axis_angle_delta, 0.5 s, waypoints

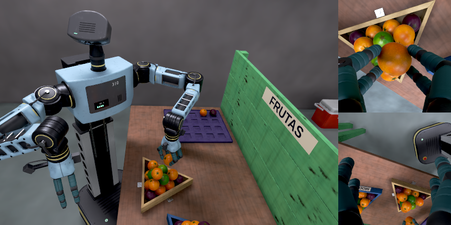R 402 -318 324, 0 0 -100, -96 29 0, 112, tips 19 -66 131, 19 66 131, -19 66 131, -19 -66 131. L 448 103 188, -1 1 -100, 100 9 -1, 35, tips 19 25 131, 19 -26 131, -19 -26 131, -19 26 131. Base. Camera 891 -398 928, -56 59 -58, 68 73 8

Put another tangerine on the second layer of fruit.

right position: 0.0 0.1 0.0
left position: 0.3 -1.3 -5.1; rotation: -0.77 -0.51 -0.38 0.7; gripper: 2.0; thumb: 0.0 -0.5 -0.1; index: 0.0 0.9 -0.2; middle: 0.0 0.9 -0.3; ring: 0.0 -0.8 -0.2
base: 0.0 0.0 0.0
